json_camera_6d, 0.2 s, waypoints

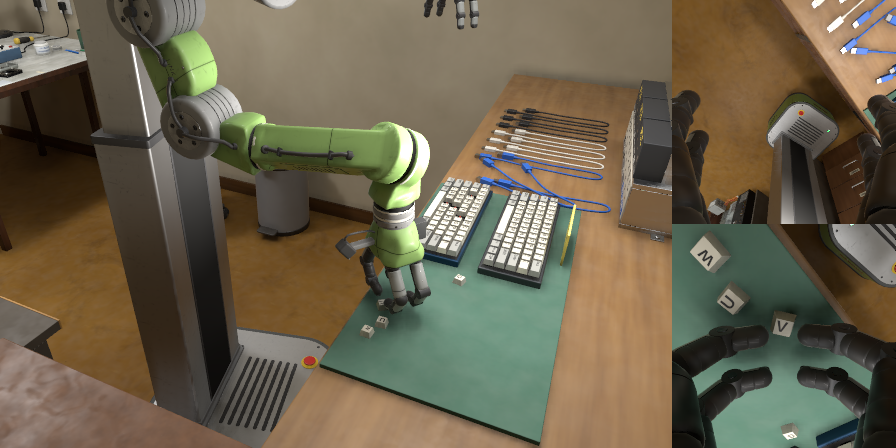R 92 118 876, 5 84 54, -41 -48 78, 19, tips 18 -18 131, 18 18 131, -18 18 130, -18 -18 130. L 274 -499 1320, 0 85 52, 39 48 -79, 126, tips 18 74 147, 18 -74 147, -18 -74 147, -18 74 147. Base. Camera 1378, 0 -85 -52
{"right": {"position": [0.092, 0.118, 0.876], "rotation": [-0.910, 0.265, -0.319, -0.411, -0.477, 0.777], "gripper": 0.019, "thumb": [0.018, -0.018, 0.131], "index": [0.018, 0.018, 0.131], "middle": [-0.018, 0.018, 0.130], "ring": [-0.018, -0.018, 0.130]}, "left": {"position": [0.274, -0.499, 1.320], "rotation": [0.921, -0.202, 0.334, 0.390, 0.481, -0.785], "gripper": 0.126, "thumb": [0.018, 0.074, 0.147], "index": [0.018, -0.074, 0.147], "middle": [-0.018, -0.074, 0.147], "ring": [-0.018, 0.074, 0.147]}, "base": [0.000, 0.000, 0.000]}

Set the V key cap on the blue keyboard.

{"right": {"position": [0.090, 0.119, 0.876], "rotation": [-0.905, 0.264, -0.333, -0.422, -0.473, 0.774], "gripper": 0.019, "thumb": [0.018, -0.018, 0.130], "index": [0.018, 0.018, 0.131], "middle": [-0.018, 0.018, 0.130], "ring": [-0.018, -0.017, 0.130]}, "left": {"position": [0.275, -0.499, 1.320], "rotation": [0.921, -0.202, 0.334, 0.390, 0.481, -0.785], "gripper": 0.126, "thumb": [0.018, 0.074, 0.147], "index": [0.018, -0.074, 0.147], "middle": [-0.018, -0.074, 0.147], "ring": [-0.018, 0.074, 0.147]}, "base": [0.000, 0.000, 0.000]}
